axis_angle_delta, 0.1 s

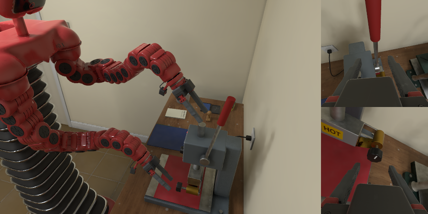R 697 -61 154, 77 -13 -62, 12 -93 35, 65. L 799 -2 514, 68 -13 -72, -14 -99 5, 60. Camera 849 -688 1008, -24 79 -57, 96 29 0

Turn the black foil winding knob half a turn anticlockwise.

right position: 0.0 0.5 -0.3; rotation: -0.79 -0.60 0.16 13.0
left position: 1.5 -0.4 2.3; rotation: -0.09 -0.99 -0.08 5.4
